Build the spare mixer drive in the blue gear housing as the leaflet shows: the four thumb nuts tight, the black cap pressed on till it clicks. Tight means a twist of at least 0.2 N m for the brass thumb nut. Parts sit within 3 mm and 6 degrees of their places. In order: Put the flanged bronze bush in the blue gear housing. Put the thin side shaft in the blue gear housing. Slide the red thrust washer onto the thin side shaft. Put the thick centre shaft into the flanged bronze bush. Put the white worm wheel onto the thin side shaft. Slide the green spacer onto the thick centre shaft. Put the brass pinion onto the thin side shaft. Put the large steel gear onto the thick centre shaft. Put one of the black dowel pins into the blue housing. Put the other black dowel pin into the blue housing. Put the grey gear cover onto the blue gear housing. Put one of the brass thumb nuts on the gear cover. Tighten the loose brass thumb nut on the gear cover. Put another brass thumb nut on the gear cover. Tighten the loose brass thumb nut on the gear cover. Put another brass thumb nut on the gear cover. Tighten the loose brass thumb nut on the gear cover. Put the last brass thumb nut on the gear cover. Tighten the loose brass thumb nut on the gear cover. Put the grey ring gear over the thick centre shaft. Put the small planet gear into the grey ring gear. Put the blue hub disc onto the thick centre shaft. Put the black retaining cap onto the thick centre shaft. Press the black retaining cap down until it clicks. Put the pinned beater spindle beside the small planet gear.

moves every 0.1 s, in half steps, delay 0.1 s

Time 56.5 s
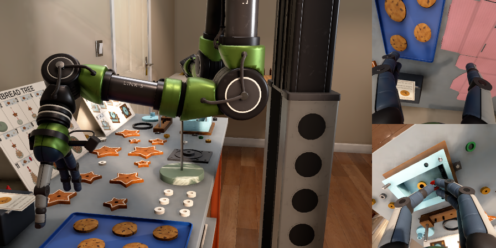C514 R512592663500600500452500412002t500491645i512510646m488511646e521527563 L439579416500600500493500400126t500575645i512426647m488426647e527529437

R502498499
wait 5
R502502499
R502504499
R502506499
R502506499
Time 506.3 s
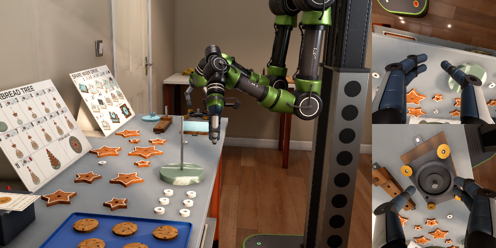C514 R513583673501600501587499451071t500455645i512545647m488543646e602563690 L524589560500600500495500400027t500522646i512479646m488479646e606563582

R515484553t500512500i500488500m500488500
R516490561t500512500i500488500m500488500
R517496562t500512500i500488500m500488500
R517502562t500512500i500488500m500488500
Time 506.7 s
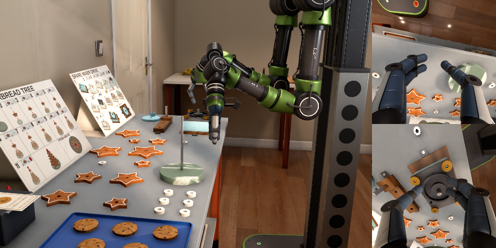C514 R515580682501600500587499451042t500470646i512531647m488529646e604563691 L524589560500600500495500400027t500522646i512479646m488479646e606563582

R516506561t500501500i500499500m500499500
R516510561t500506498i500494498m500495499
R516514561t500504500i500496500m500497500
R516518561t500504500i500495500m500496500
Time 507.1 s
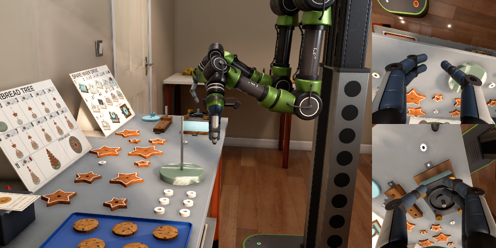C514 R517581690501600500587499451029t500477645i512524647m488523646e609563692 L524589560500600500495500400027t500522646i512479646m488479646e606563582

R514522559500500503500i500496501
R516526558t500506498i500495499m500495499
R515530553t500500501i500498500m500499500
R515536551t500499501
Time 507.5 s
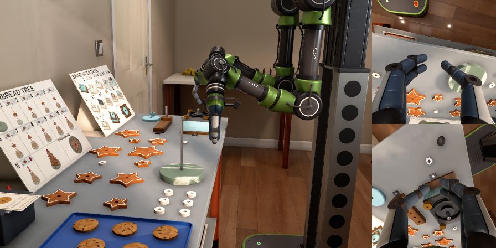C514 R519585700501600500587499451019t500482645i512518647m488518646e613563693 L524589560500600500495500400027t500522646i512479646m488479646e605563582

R513542545
R510548539
R509550529
R506548519
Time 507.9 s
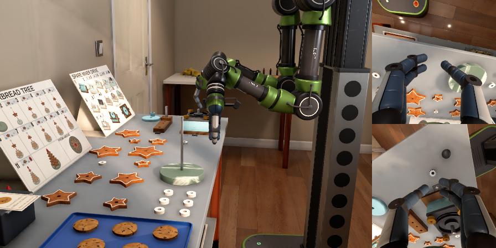C514 R521592708500600500587500451019t500481646i512518647m488518646e618563692 L524589560500600500495500400027t500522646i512479646m488479646e605563582

R505542512
R504534505
R503524503
R503518500
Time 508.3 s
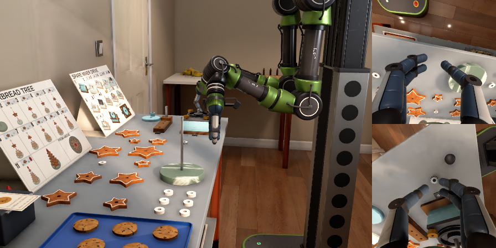C514 R521598710500600500587500451019t500481646i512518647m488518646e620563691 L524589560500600500495500400027t500522646i512479646m488479646e605563582

hold
R502506499
hold
hold
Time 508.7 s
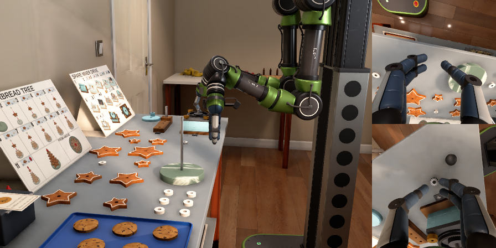C514 R522601710500600500587500451019t500481646i512518647m488518646e621563691 L524589560500600500495500400027t500522646i512479646m488479646e605563582

hold
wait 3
R501508502
R503518500
R503524500
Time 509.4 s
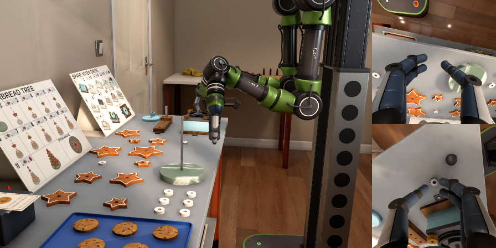C514 R521601710500600500587500451019t500481646i512518647m488518646e621563691 L524589560500600500495500400027t500522646i512479646m488479646e605563582

R503522500
R503516500
hold
hold
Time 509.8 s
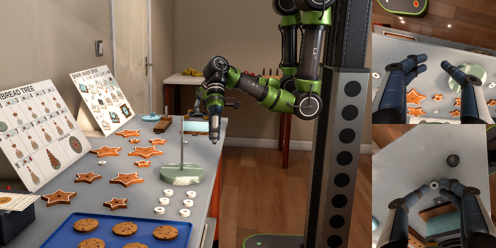C514 R522605710500600500587500451019t500481646i512518647m488518646e622563691 L524589560500600500495500400027t500522646i512479646m488479646e605563582

R501502502
hold
hold
hold
Rt500505500i500496500m500497501
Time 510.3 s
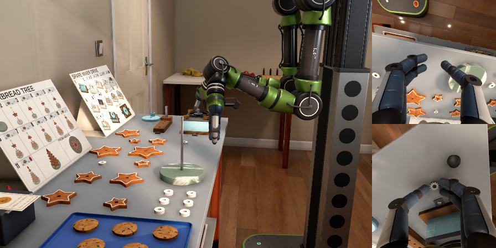C514 R522606710500600500587500451019t500481646i512518647m488518646e622563691 L524589560500600500495500400027t500522646i512479646m488479646e605563582

Ri500495500m500496501
Rt500506500i500495500m500495500
Rt500506500i500495500m500494500
Rt500506500i500495500m500494500
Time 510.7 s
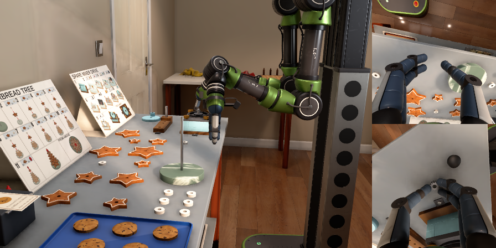C514 R522606710500600500587500451009t500487646i512513647m488514647e622563691 L524589560500600500495500400027t500522646i512479646m488479646e605563582

Rt500506500i500495500m500494500
Rt500501500i500494500m500494500
Ri500494499m500494499
Rt500504498i500497498m500496498
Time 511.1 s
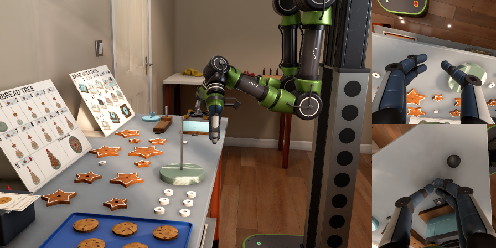C514 R522606710500600500587500451001t500491646i512509647m488509648e622563691 L524589560500600500495500400027t500522646i512479646m488479646e605563582

Rt500508497i500497498m500496497
hold
R503500500
R504496499
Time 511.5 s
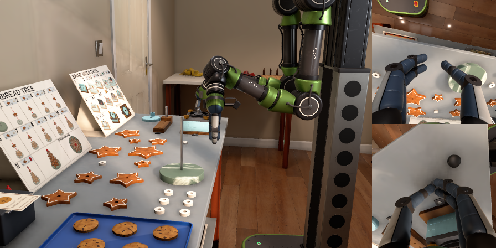C514 R521606710500600500587500451000t500493645i512508647m488508647e622563691 L524589560500600500495500400027t500522646i512479646m488479646e605563582

R504492499
R502488499
R500480500
R500476500
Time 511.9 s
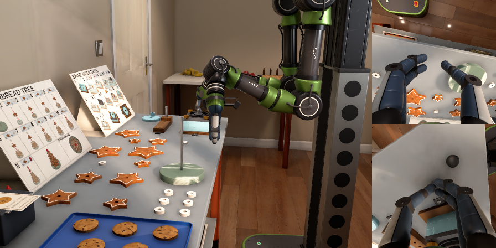C514 R522605710500600500587500451000t500493645i512508647m488509647e622563691 L524589560500600500495500400027t500522646i512479646m488479646e605563582

R500470500
R503466500
R503466500
R503468500
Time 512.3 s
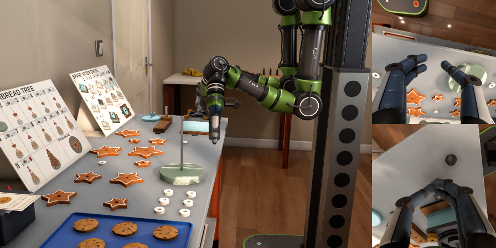C514 R522601710500600500587500451000t500493645i512508647m488509647e621563691 L524589560500600500495500400027t500522646i512479646m488479646e605563582

R500474500
R500482500
hold
hold
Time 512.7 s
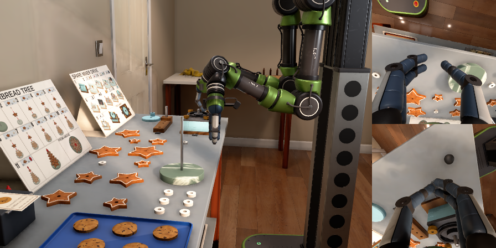C514 R522596710500600500587500451000t500493645i512508647m488509647e620563692 L524589560500600500495500400027t500522646i512479646m488479646e605563582

R503496500
hold
hold
hold
R502488496500496500500
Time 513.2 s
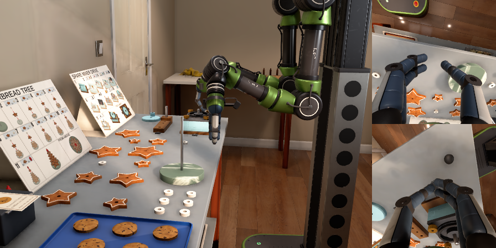C514 R522596710500600500587500451000t500493645i512508647m488509647e620563692 L524589560500600500495500400027t500522646i512479646m488479646e605563582

R501474492500494500500
R495458476500488500500
R490446455500482500500
R482444425500474500500
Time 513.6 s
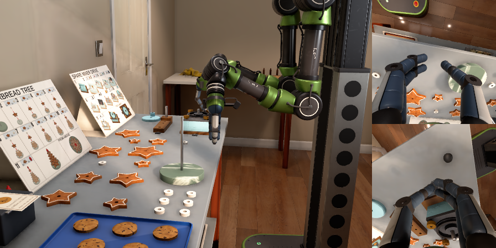C514 R521592709500600500589500454000t500493645i512508647m488509647e619563692 L524589560500600500495500400027t500522646i512479646m488479646e605563582

R476446399498468501500
R471458385498464501500
R472470383499464498500
R476488399499468498500
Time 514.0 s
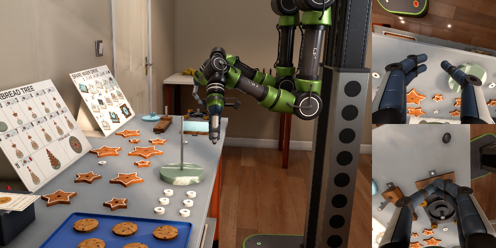C514 R518584695500600500595500469000t500493645i512508647m488509647e613563693 L524589560500600500495500400027t500522646i512479646m488479646e605563582

R483502419499476498500
R491514450
R496520474498492501500
R499518490
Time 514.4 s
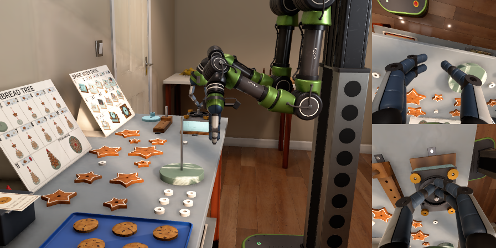C514 R514584681501600501599499483000t500493645i512508647m488509647e608563692 L524589560500600500495500400027t500522646i512479646m488479646e605563582

R502512499
hold
R501502502
hold
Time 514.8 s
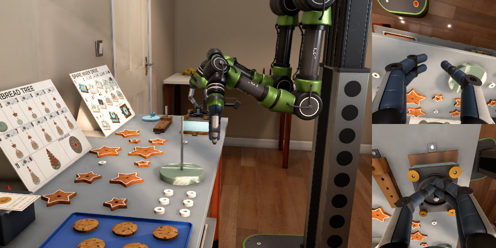C514 R514586680500600500599500485000t500493645i512508647m488509647e609563692 L524589560500600500495500400027t500522646i512479646m488479646e606563582

hold
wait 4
R503502500
R503504500
R503506500
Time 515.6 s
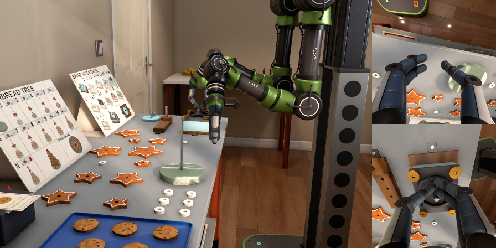C514 R514586680500600500599500485000t500493645i512508647m488509647e610563692 L524589560500600500495500400027t500522646i512479646m488479646e606563582

R503506500
R503506500
R503506500
hold
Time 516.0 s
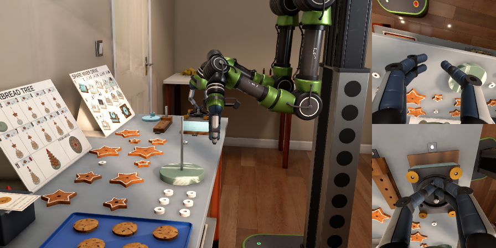C514 R514587680500600500599500485000t500493645i512508647m488509647e610563693 L524589560500600500495500400027t500522646i512479646m488479646e606563582

hold
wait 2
R503502500
R503506500
hold
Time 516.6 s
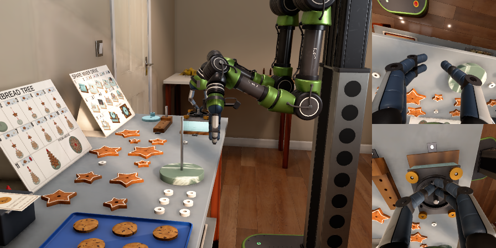C514 R514588680500600500599500485000t500493645i512508647m488509647e610563693 L524589560500600500495500400027t500522646i512479646m488479646e606563582

hold
hold
hold
Rt500505498
Rt500501499i500499499m500499499
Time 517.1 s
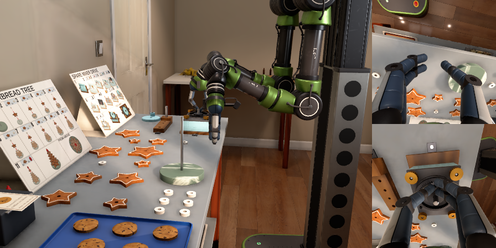C514 R514589680500600500599500485000t500493645i512508647m488509647e611563693 L524589560500600500495500400027t500522646i512479646m488479646e606563582

Rt500495500i500503500m500503500
Rt500492500i500506500m500505500
Rm500505500
hold
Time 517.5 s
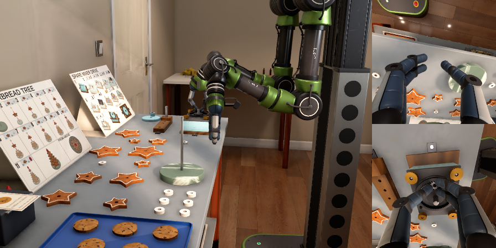C514 R514589680500600500599500485007t500488645i512512647m488512646e611563693 L524589560500600500495500400027t500522646i512479646m488479646e606563582

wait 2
R500498500
R500494500
R500490500
R503480500
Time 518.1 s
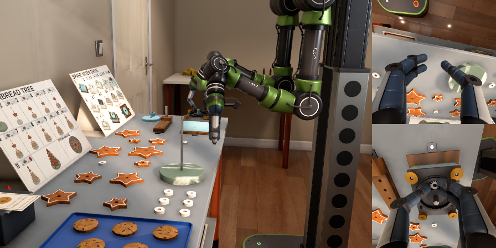C514 R514589680500600500599500485012t500485645i512514647m488514646e611563693 L524589560500600500495500400027t500522646i512479646m488479646e606563582

R503474500
R503472500
R503474500
R503478500
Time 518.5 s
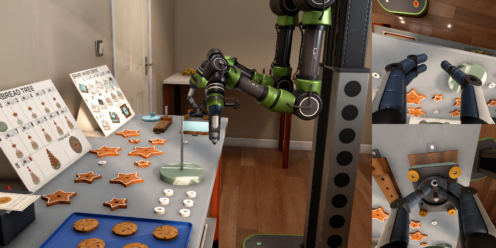C514 R514585680500600500599500485012t500485645i512514647m488514646e609563692 L524589560500600500495500400027t500522646i512479646m488479646e606563582

hold
R500492500
R500496500
hold
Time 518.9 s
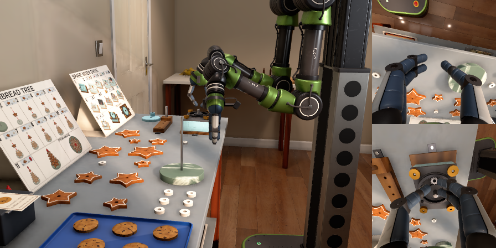C514 R514583680500600500599500485012t500485645i512514647m488514646e608563692 L524589560500600500495500400027t500522646i512479646m488479646e606563582

hold
R500494503t500494500i500506500m500507500
R495490504t500485500i500514500m500515500
R487486509500502500500t500478500i500522500m500522500
R476484515t500475500i500526500m500526500
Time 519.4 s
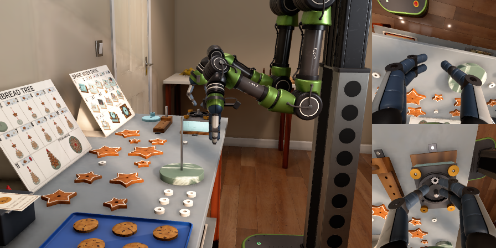C514 R513582680500600500599500485023t500479645i512519647m488520646e607563692 L524589560500600500495500400027t500522646i512479646m488479646e606563582

R464486523500502500500t500474500i500527500m500527500
R456488528500502500500t500473500i500527500m500528500
R450490533500504500500m500519500
R444492536
